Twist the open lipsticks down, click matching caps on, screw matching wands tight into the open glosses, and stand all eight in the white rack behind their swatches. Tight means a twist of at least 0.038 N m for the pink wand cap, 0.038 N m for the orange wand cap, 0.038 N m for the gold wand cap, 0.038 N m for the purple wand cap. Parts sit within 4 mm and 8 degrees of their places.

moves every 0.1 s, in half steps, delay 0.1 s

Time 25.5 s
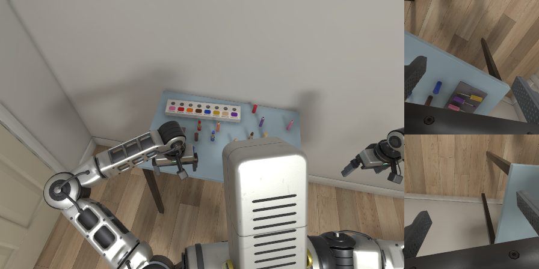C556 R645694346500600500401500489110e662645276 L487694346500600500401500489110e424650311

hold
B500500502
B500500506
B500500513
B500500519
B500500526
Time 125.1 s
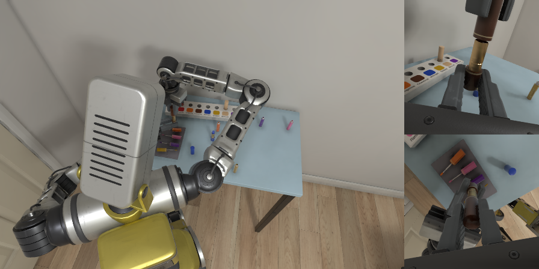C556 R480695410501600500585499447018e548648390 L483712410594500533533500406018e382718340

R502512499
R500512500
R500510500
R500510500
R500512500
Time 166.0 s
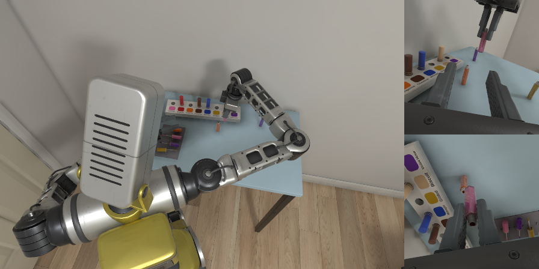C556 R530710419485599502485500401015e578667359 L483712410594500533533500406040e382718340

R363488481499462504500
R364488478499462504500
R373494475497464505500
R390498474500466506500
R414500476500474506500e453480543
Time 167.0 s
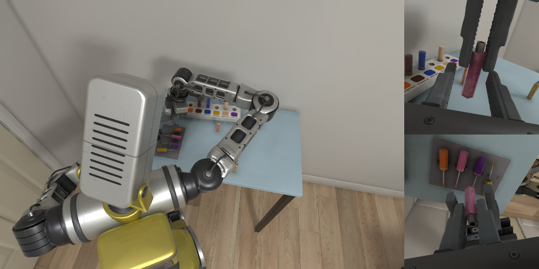C556 R479708409480598493533500406015e557656386 L483712410594500533533500406040e382718340

L500500500500500500460
hold
hold
hold
R500500500500500500515
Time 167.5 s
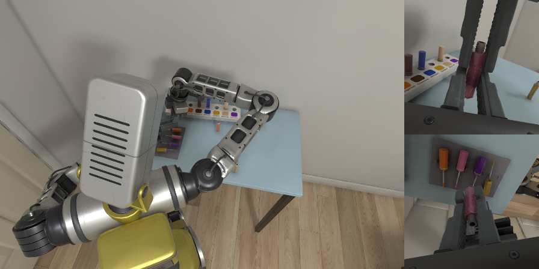C556 R479708409480598493533500406015e557656385 L483712410594500533533500406015e382718340

hold
hold
hold
R501502502502492499500 L490500495
R501508502506478498500 L470500487
R501514502510458499500 L448500477
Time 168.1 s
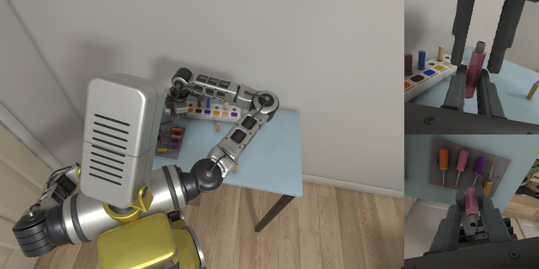C556 R480708409480598493535500406030e557656386 L482712410594500533533500406015e381718339

R503522501515436499500 L428500469
R503528503516418499500 L428500469
R503530503516408499500 L445500474
R504532505516404499500e492508507 L467500484
R504532505516404497500e492504507
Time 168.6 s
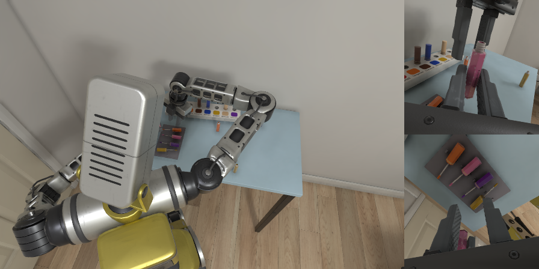C556 R480713410485599495577508437030e556659387 L467712404594500533533500406015e369719330

R503532503514402497500e492506507 L497500499
R503532503514402497500e492510507
R505534503511402496500e492510507
R504532505511402496500e490508508
R504532505509402495500
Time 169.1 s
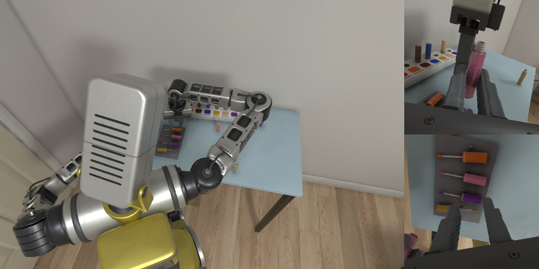C556 R481723411492600497595509531030e553661389 L465712402594500533533500406015e367719328

R503530503509402495500
R503530503506408494500
R503526503504420494500
R503522503503436497500
R501514502501456497500
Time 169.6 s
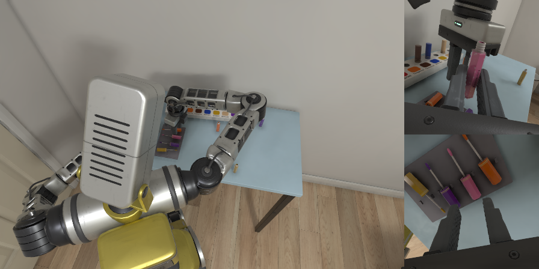C556 R482731412499600500539501592030e551663391 L465712402594500533533500406015e367719328

R501508502501474497500
R500504500500488500500
hold
R500500500500500500500
hold
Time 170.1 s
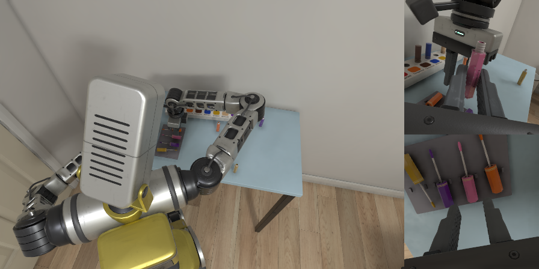C556 R482733412499600500517500599030e550664392 L465712402594500533533500406015e367719328

R500508500
R502528499e495504504
R501546497499502498500e491510505 Le500500500
R500552500e490516508
R498546501e493518504
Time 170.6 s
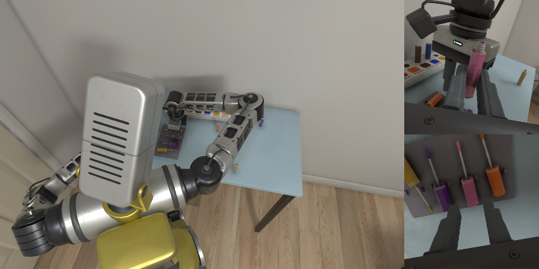C556 R482737412500600500517500598030e549665392 L465711402594500533533500406015e368718328

R500532500
R500522500
R501512502
R500506500501500502470
hold
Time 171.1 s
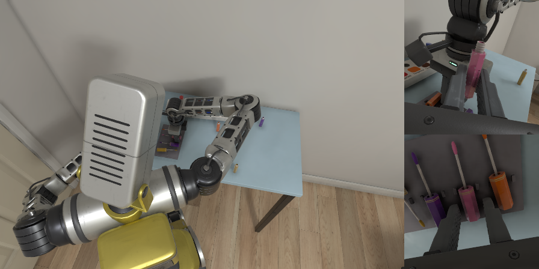C556 R482747412501600500518500598030e548669393 L465712402594500533533500406015e367719328

R500500500500500500500
hold
R500490500
R500470500499504503500
R497452499497520509500
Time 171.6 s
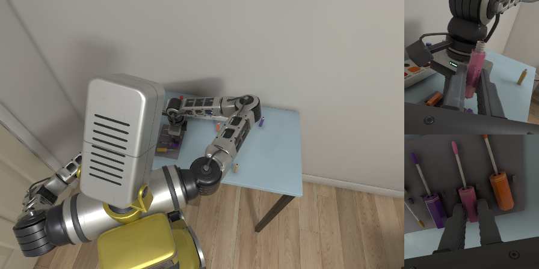C556 R482746412500600500518500598016e548669393 L465712402594500533533500406015e367719328

R493444498492546526500
R492440496485570537500
R492432496476580542500
R492424496470582542500
R492424496463580542500
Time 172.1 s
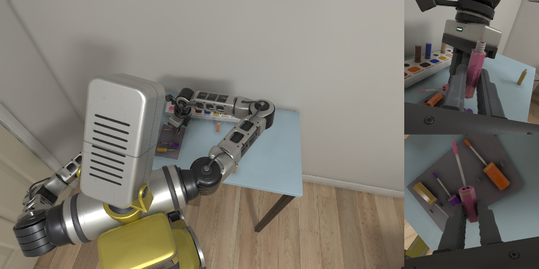C556 R481731412475597495558519579016e559667385 L465712402594500533533500406015e367719328

R492424496455578543500
R495426497448574541500
R495424497441568539500
R494424496437564538500
R496422495430558536500
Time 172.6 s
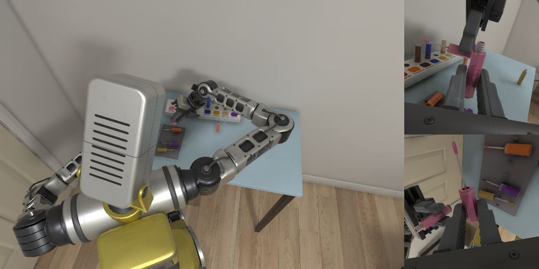C556 R479710411436576489575565508016e571667372 L465712402594500533533500406015e367719328

R499422496426552536500
R499420496422546537500
R499418496417540536500
R499422496415532535500 L508500506
R499430498412526534500 L528500514
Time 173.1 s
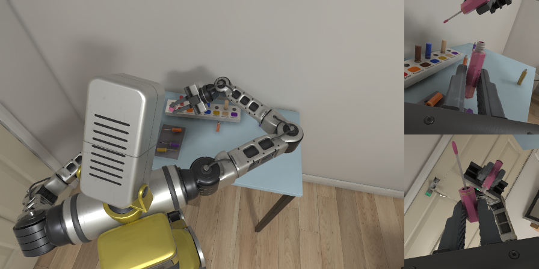C556 R479689410409540485538561431016e576667363 L465712402594500533533500406015e367719328

R502444499414518533500 L552500523
R502468499424510530500 L572500531
R502490499442504522500 L572500533
R502508499468502511500 L555500526
R499514498489500504500 L532500514
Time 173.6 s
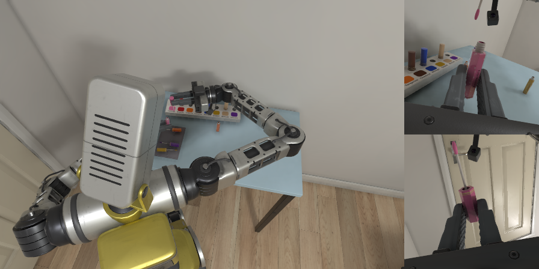C556 R479677410401503484516505401016e577668361 L479712408594500533533500406015e378719337

R499512498497500503500 L515500506
hold
hold
hold
R498504501501500497500
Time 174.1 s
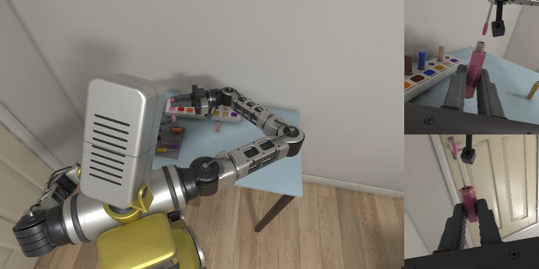C556 R479680409401499485515500401016e577668361 L483712410594500533533500406015e382718340

R498508501
R499520498
R500532500
R500544500
R500550500
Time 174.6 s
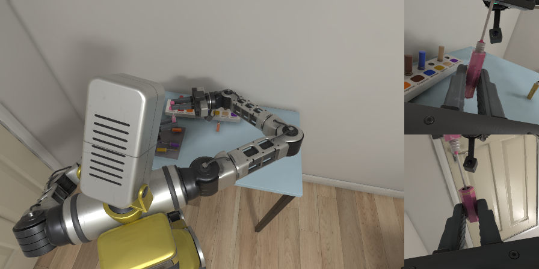C556 R479685409401500485515500401016e577669362 L483712410594500533533500406015e382718340

R501546502
R499534503
R498520501
R499508496
R501502496
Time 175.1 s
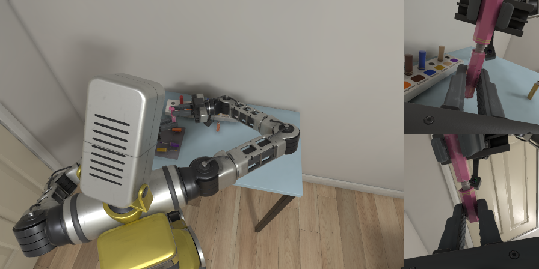C556 R479694409401500484516500401016e575670364 L483712410594500533533500406015e382718340

R504502499 L500500500502500499500
hold
R501500504
R499500503
R498502501
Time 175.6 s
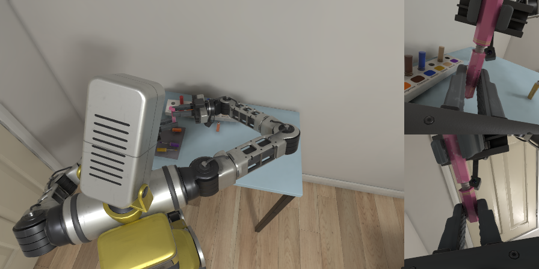C556 R479694409401500484516500401016e575670364 L483712410594500533533500406015e382718339

R500506500
R500508500
R500506500
L500498500
L500500500
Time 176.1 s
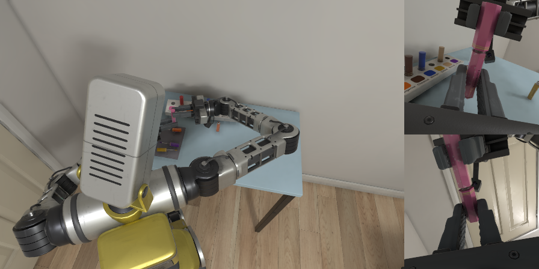C556 R479695409401500484516500401016e575671365 L483712410594500533533500406015e382718339

hold
R500500500500500500520
hold
hold
hold
R500500500501498496500
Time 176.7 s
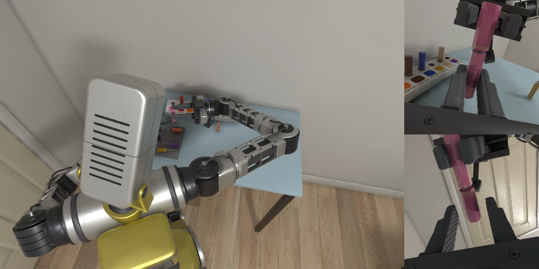C556 R479695409401500485515500401036e575671365 L483712410594500533533501406015e382718339

R499500498506490479500
R499502498510478461500
R499504498516462448500
R501506497521446444500
R501506497524436447500e435480588
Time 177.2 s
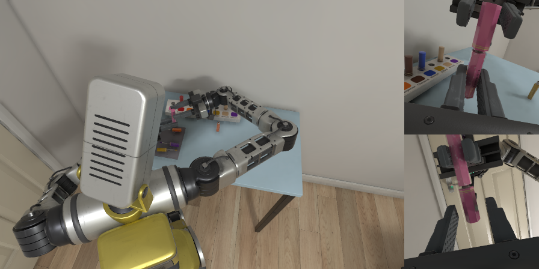C556 R479696409408525470532502405036e573670369 L483712410594500533533501406015e382718339

R504504499529430454500
R503504497532424464500
R503504497532420470500
R504502499535418478500e415466556
R504502499535416484500
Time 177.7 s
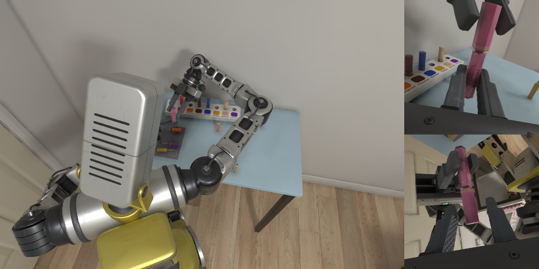C556 R480697408452564440579501439036e552664390 L483712410594500533533500406015e383718339

R504502499533414491500e432468531
R503502501532414495500e443452519
R503502501530412502500e458436506
R503500501528412507500e469430496
R503502501525412511500e478438491
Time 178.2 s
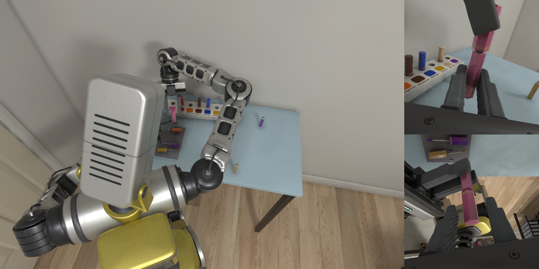C556 R480697408511587452598500522036e536652397 L483712410594500533533501406015e382718339

R501502502521410512500e492456488
R499500503516410516500
R499500503512410517500
R501500502510408518500
R499502503506408517500e530504490
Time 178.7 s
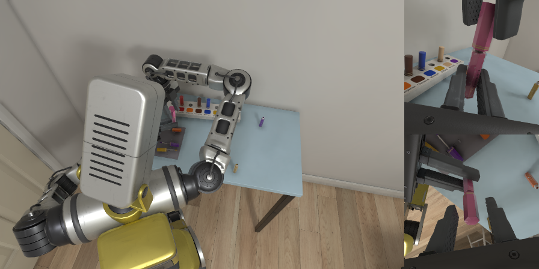C556 R481697409526596486550499587036e535643395 L483712410594500533533500406015e382718339

R499502503501408516500
R498500501499408517500
R498500501496408514500
R498500501494408513500
R498500501491406510500e526512489
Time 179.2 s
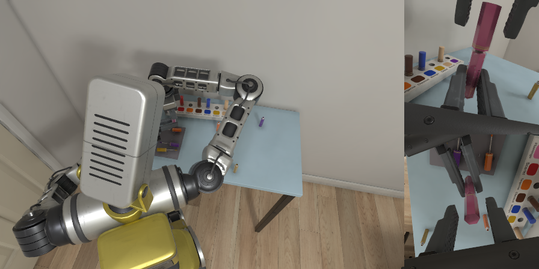C556 R480698409513599506467499595036e543646392 L483712410594500533533501406015e382718339

R497500499490406508500
R497500499491406505500
R500502500491406505500
R500500500492406503500
R500500500494410500500e500502500
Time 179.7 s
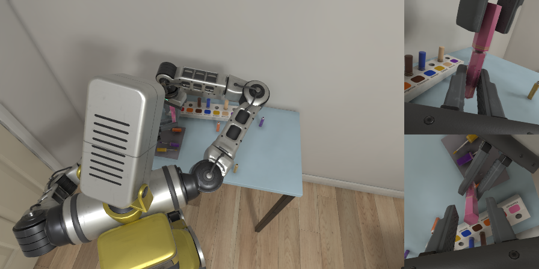C556 R480698409502600504407500536036e549650390 L483712410594500533533500406015e382718339

R500500500496432499500
R500500500497458499475
R500500500499480498500
hold
hold
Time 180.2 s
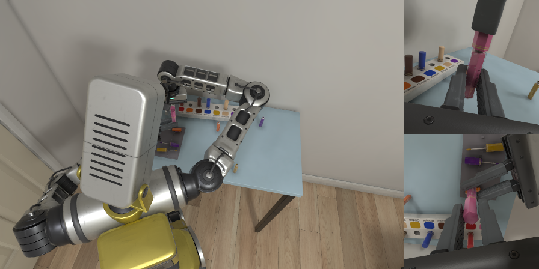C556 R480698409501600501401501484015e549651390 L483712410594500533533501406015e382718339

R500500500500508500500
R500500500501544502500
R500500500501584502500
R500500500501602502500
R500500500501606502500e499488496
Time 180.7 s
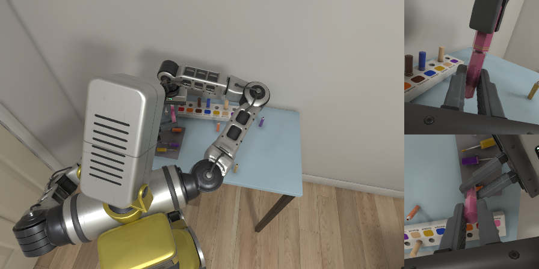C556 R480698409500600501401500515015e549651390 L483712410594500533533501406015e382718339

R500500500503606501500
R500500500503606501500
R500500500501606502500
R500500500501608502500e499492498
R498500501501608502500
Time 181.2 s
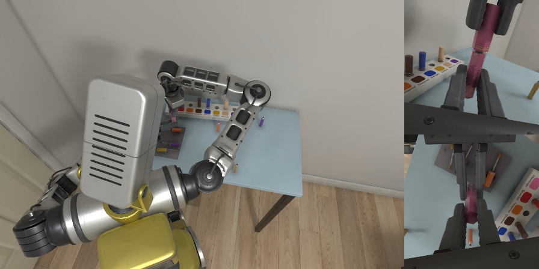C556 R480698409500600501448499586015e549649390 L483712410594500533533501406015e382719339

R498500501503606501500
R500502500503606501500e499488496
R500500500501606502500
R500500500501606502500
R498500501503606501500e499488496
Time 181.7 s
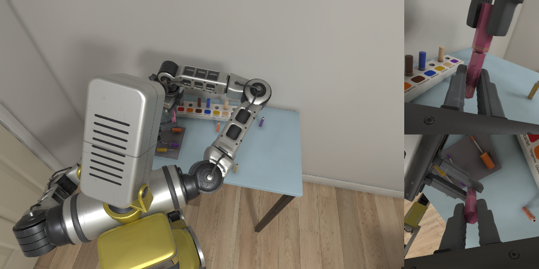C556 R480698409500600501551499586015e549646389 L483712410594500533533501406015e382719339

R498500501503606501500
R500500500501606502500
R501500502501606502500
R501500502503608501500e499486496
R500500500503608501500
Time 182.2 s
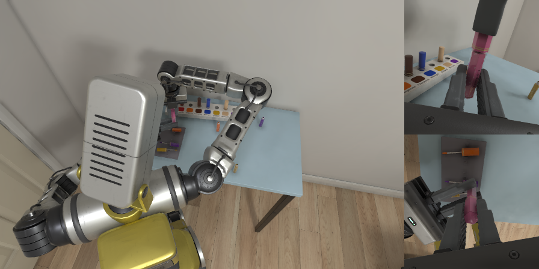C556 R480698409500600501600500506015e549644388 L483712410594500533533501406015e382719339

R500500500503606501500
R500502500500606500500e496484495
R498500501500606500500
R500500500503606501500
R500500500503600501500
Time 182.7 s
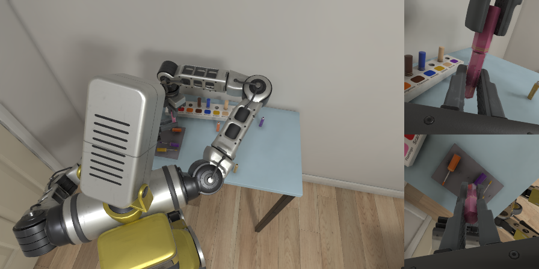C556 R480698409501600501560500420015e548640387 L483712410594499533533500406015e382719339

R501500502500564500500
R501500502500524500500
R500500500
hold
R500500500500498500511
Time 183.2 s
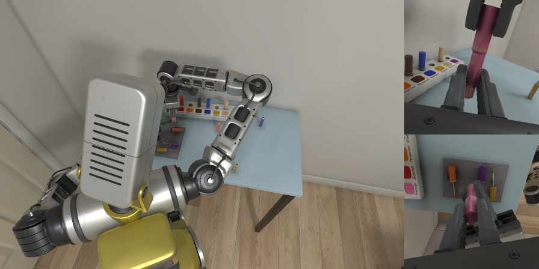C556 R480698409501600501516501401015e548639387 L483712410594500533533501406015e382718339

hold
hold
hold
R500500500502494499500
R500500500502456499500
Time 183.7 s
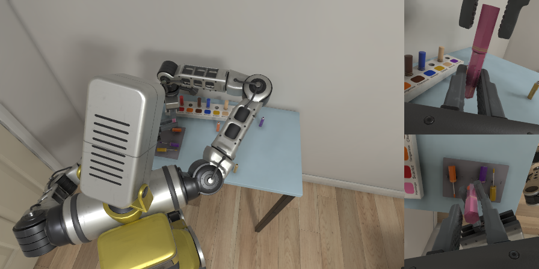C556 R480698409501600501517501401026e548639387 L483712410594500533533501406015e382718339

R500500500499414498500
R500500500499392498500e499510504
R500500500499388498500
R500500500499388498500
R500502500499388498500e501506502
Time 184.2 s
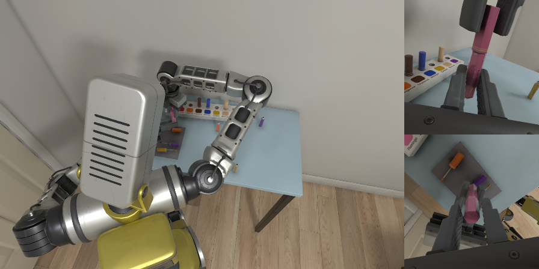C556 R480698409501600502584500446026e548642387 L483712410594500533533501406015e382718339

R500500500499388498500
R500500500499388498500
R500500500499390498500
R500500500499390498500
R500500500499388498500e501508502
